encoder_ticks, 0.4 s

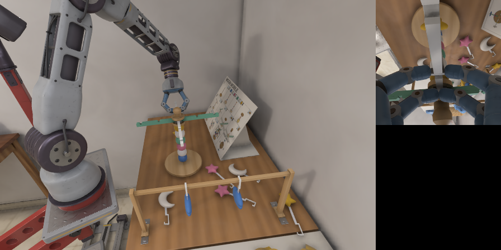R joints -25 24 109 -23 71 60, 714 100 997, -15 -48 -86, 93 -38 4, 16, tips 19 -16 131, 18 15 132, -18 7 131, -18 -7 130. Torso joints 387. Base. Camera 457 -575 1382, 35 77 -53, 89 -45 -8
1758,2319,3285,1788,2854,2734,16,19,-16,131,18,15,132,-18,7,131,-18,-7,130,387,0,0,2048

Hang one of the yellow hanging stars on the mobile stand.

1758,2318,3285,1788,2854,2734,34,19,-24,130,18,24,130,-18,22,130,-18,-22,130,387,0,0,2048
